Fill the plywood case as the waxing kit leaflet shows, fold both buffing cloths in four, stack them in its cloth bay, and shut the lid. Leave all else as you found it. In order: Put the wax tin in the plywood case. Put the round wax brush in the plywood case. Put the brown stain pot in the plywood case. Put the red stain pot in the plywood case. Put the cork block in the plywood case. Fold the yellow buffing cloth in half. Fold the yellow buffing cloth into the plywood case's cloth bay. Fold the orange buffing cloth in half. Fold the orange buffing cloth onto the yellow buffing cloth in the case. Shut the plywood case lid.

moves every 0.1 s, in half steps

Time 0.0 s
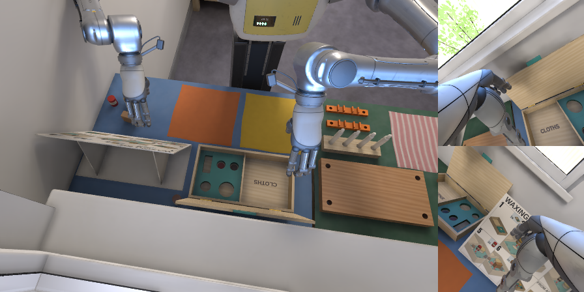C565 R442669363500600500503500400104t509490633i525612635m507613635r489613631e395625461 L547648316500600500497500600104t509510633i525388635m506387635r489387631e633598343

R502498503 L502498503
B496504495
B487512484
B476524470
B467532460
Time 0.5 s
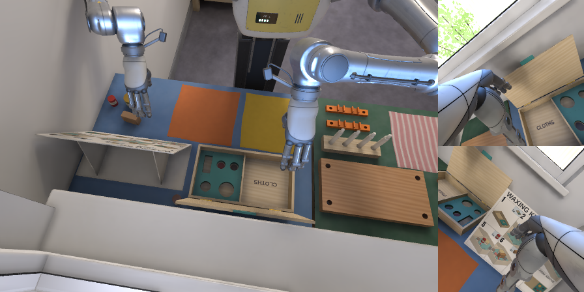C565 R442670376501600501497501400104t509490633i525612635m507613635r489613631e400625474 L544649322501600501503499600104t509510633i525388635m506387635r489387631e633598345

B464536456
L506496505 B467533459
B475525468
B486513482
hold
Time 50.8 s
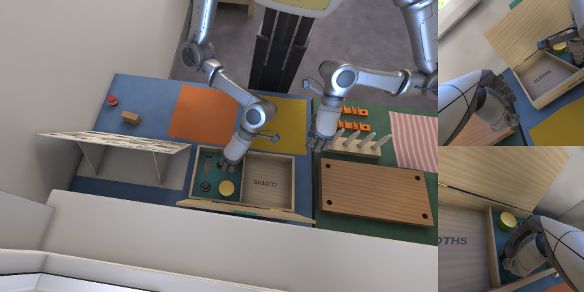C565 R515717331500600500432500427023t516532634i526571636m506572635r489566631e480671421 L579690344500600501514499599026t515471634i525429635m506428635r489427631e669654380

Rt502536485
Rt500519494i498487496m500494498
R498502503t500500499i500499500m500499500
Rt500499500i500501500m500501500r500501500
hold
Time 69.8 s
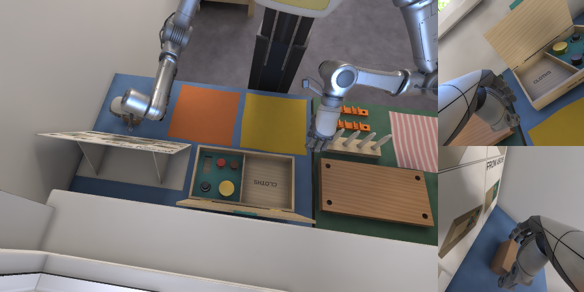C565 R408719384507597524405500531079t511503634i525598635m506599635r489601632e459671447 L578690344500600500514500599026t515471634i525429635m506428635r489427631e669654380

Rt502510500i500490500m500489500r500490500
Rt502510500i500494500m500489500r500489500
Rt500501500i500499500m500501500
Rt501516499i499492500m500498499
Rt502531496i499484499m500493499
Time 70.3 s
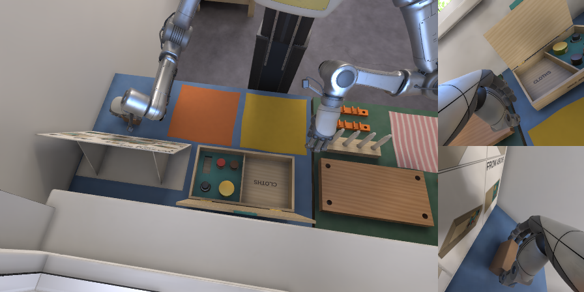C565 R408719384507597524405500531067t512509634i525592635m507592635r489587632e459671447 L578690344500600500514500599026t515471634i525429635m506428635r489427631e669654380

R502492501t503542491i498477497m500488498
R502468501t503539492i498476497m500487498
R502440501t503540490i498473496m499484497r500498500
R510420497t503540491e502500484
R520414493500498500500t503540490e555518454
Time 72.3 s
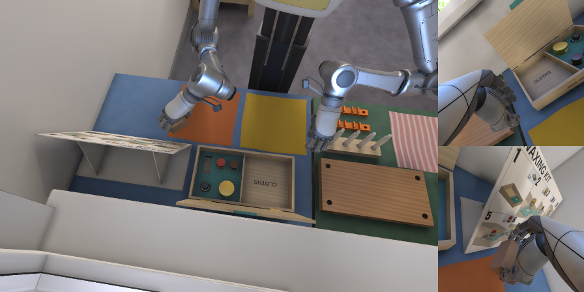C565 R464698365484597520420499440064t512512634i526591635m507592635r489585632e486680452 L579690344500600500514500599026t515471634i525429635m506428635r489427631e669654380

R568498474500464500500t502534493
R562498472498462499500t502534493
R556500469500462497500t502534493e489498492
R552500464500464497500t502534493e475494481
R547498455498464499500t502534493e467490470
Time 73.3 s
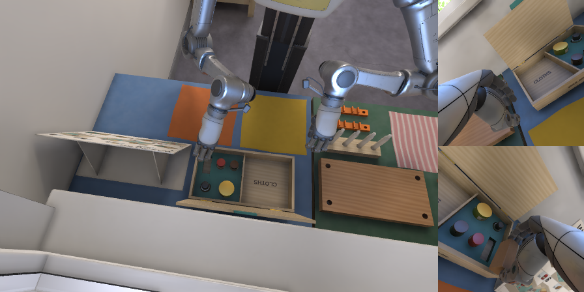C565 R489699339474596506477500403064t512512634i526591635m507592635r489585632e477677439 L579690344499600500514500599026t515471634i525429635m506428635r489427631e669654380

R506534459498478499500t502534493
R503546477498488499500t502534493
R499546492t502534493
R497530500t502534493
R497510500t502534493
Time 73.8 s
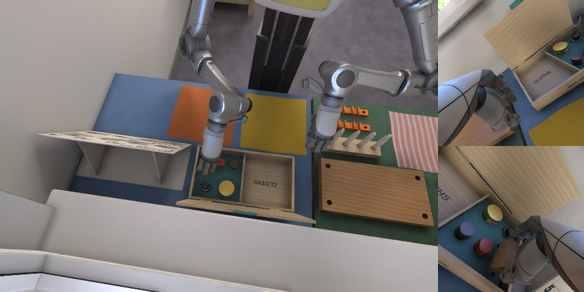C565 R490709333474596503487500401064t512512634i526591635m507592635r489585632e476676437 L579690344499600500514500599026t515471634i525429635m506428635r489427631e669654380

R499500502498500499500t502534493
R499498502t502534493
Rt502534493
R496502502t502534493
R495506504500502500500t502534493
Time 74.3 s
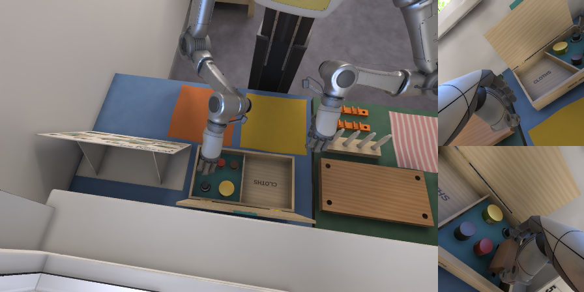C565 R490710333474597503487500401064t512512634i526591635m507592635r489585632e476676438 L579690344500600500514500599026t515471634i525429635m506428635r489427631e669654380

R495508504499504502500t502534493
R498508503t502534493
R500508503t502534493
R499508502t502534493
R498508503t502534493
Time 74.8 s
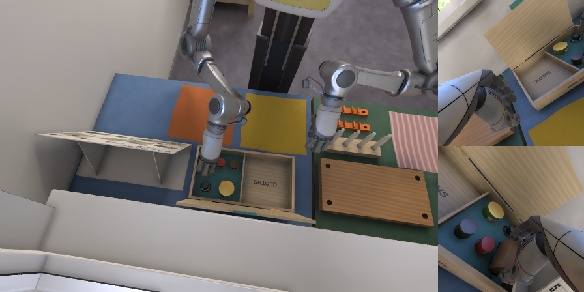C565 R490712333474596503486499401064t512512634i526591635m507592635r489585632e477676438 L579690344499600500514500599026t515471634i525429635m506428635r489427631e669654380

R498510503t502534493
R500510503t502534493
R500514503t502534493
R498518503503500500500t502534493
R499500502500500500500t502535494i498480498m500489499
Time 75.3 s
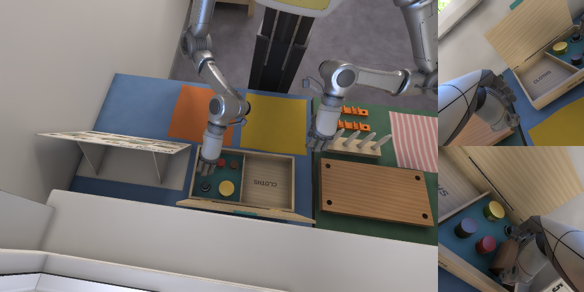C565 R490714333473596502486498401064t512510634i525590635m507591635r489585632e477676439 L579690345499600500514500599026t515471634i525429635m506428635r489427631e669654380

R499498502503500500500t502535494
Rt502535494
Rt502535494i499480498
Rt502535494
Rt502535494
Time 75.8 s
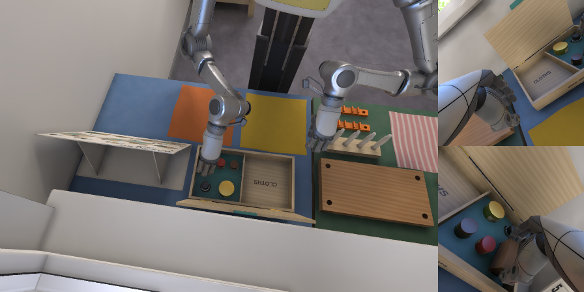C565 R490713333473596502486498401064t512511634i525591635m507592635r489585632e477676438 L579690344499600500514500599026t515471634i525429635m506428635r489427631e669654380

Rt502535493
R499496504t502535493i498479497m499488498
R499488504t502536493
R498482503t502536493i498478497m499487498
R499480502t502537492
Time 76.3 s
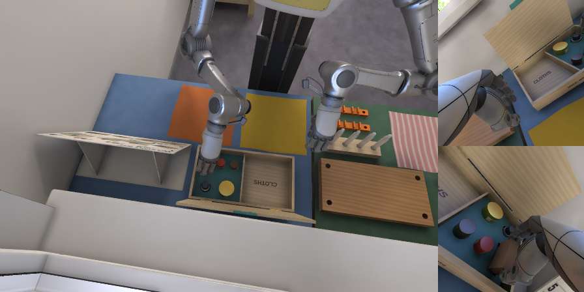C565 R489711333474596503486499401064t512511634i525591635m506592635r489585632e477676438 L579690344500600500514500599026t515471634i525429635m506428635r489427631e669654380

R499486502t502537492
R499492502t502537492
Rt502537493
Rt502536493
Rt502536493
Rt502536493m500488498
Rt502535493i499479498
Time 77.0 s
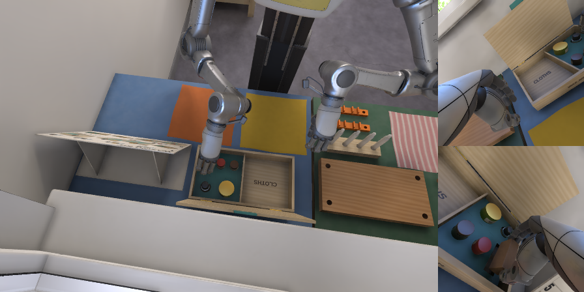C565 R489710333474596503486499401064t512511634i525591635m507592635r489585632e477676438 L579690344500600500514500599026t515471634i525429635m506428635r489427631e669654380

Rt501535493
R499500504t501534494
Rt501534494
Rt501534493
R499498502t501534493
Rt502535493
R499502502501500498500t502535493i498478497
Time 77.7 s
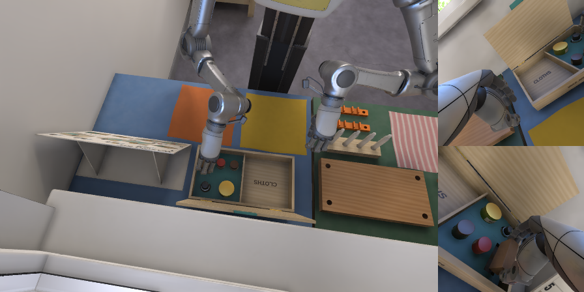C565 R489710333474596503486499401064t512511634i526591635m507592635r489585632e477676438 L579690344500600500514500599026t515471634i525429635m506428635r489427631e669654380

R500508503t502536493m499487498
R502508501t502536493
R502508501t502536493
R502508501t502536493
R500510503t502536493
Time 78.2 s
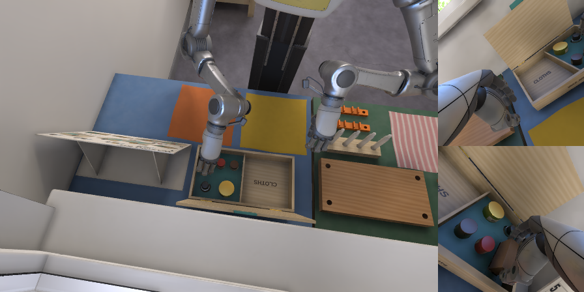C565 R490713333474597503486500401064t512511634i526591635m507592635r489585632e477676438 L579690344499600500514500599026t515471634i525429635m506428635r489427631e669654380

R498510503t502536493
R498510503t502536493
R499508502t502536493
R502508501t502536493
R500508503t502536493
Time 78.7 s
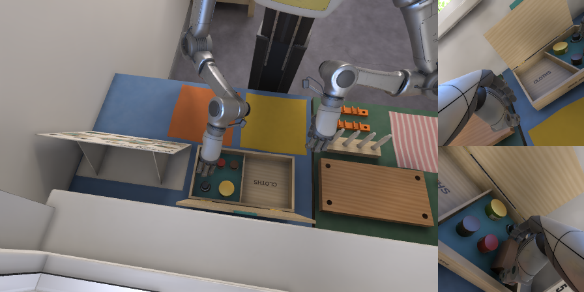C565 R490715333474597503486500401064t512511634i526591635m507592635r489585632e478677439 L579690344500600500514500599026t515471634i525429635m506428635r489427631e669654380

R500510503t502536493
R499510502t502536493
R499508502t502536493
Rt502536493
Rt502536493
Rt502536493
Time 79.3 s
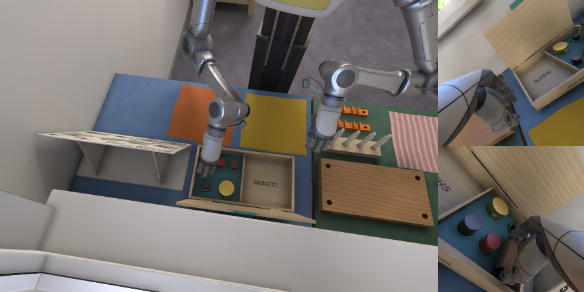C565 R490717333474596504486500401064t512511634i526591635m507592635r489585632e478677439 L579690344499600500514500599026t515471634i525429635m506428635r489427631e669654380

Rt502536493
Rt501526497i499484499m500491499 Lt500502500i500497500m500498500r500498500
Rt500508500i500495500m500497500 Lt499506500i500494500m500494500r500494500
Rt500499500i500501500m500501500 Lt499509500i500491500m500491500r500491500
R499502504r500501500 Lt498511500i500489500m500490500r500489500
R499502504i500501500m500501500r500502500
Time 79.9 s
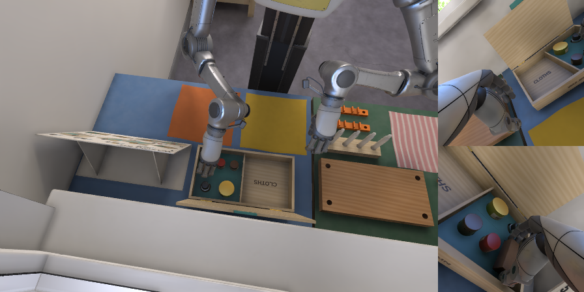C565 R490717333474597504486500401068t512509634i526593635m507593635r489586632e478677439 L579690344499600500514500599047t513480634i525418635m506418635r489417632e669654380

Rt500499500i500501500m500501500 Lt499504500i500496500r500496500
Rt500497500i500503500m500503500r500504500
R499500502500500500500t499494500i500505500m500505500r500507500
R499494502t499495500i499504500m500504500r500508500 L498500503
R499468504i499501500m500501500 L493504510500502500500
